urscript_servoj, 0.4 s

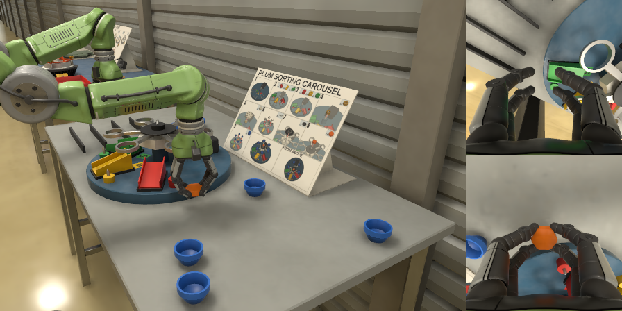R joints 9 -3 44 53 142 115 -30, 514 -270 57, 0 0 -100, -95 31 0, 16, tips 19 -15 145, 18 17 145, -18 15 145, -18 -15 145. L joints 0 -25 71 64 126 140 -113, 455 197 163, 0 0 -100, 51 -86 0, 31, tips 19 24 147, 18 -23 146, -18 -24 147, -18 23 147. Torso joints 808. Base. Camera 159 -1019 489, 49 78 -39, 85 -53 0
servoj([0.1652, -0.0444, 0.7603, 0.9280, 2.4750, 2.0074, -0.5186]) # right
rq_move(223) # right
set_thumb([0.019, -0.015, 0.145]) # right
set_index([0.018, 0.017, 0.145]) # right
set_middle([-0.018, 0.015, 0.145]) # right
set_ring([-0.018, -0.015, 0.145]) # right
servoj([-0.0012, -0.4449, 1.2374, 1.1095, 2.1973, 2.4451, -1.9756]) # left
rq_move(192) # left
set_thumb([0.019, 0.024, 0.147]) # left
set_index([0.018, -0.023, 0.146]) # left
set_middle([-0.018, -0.024, 0.147]) # left
set_ring([-0.018, 0.023, 0.147]) # left
set_torso([0.808])
set_base([0.000, 0.000, 0.0000])

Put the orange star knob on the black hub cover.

servoj([0.1649, -0.0502, 0.7811, 0.9297, 2.4581, 2.0389, -0.5393]) # right
rq_move(253) # right
set_thumb([0.018, 0.005, 0.135]) # right
set_index([0.018, -0.013, 0.130]) # right
set_middle([-0.018, -0.012, 0.131]) # right
set_ring([-0.018, 0.012, 0.131]) # right
set_thumb([0.019, 0.025, 0.147]) # left
set_index([0.018, -0.024, 0.146]) # left
set_middle([-0.018, -0.024, 0.146]) # left
set_ring([-0.018, 0.023, 0.146]) # left
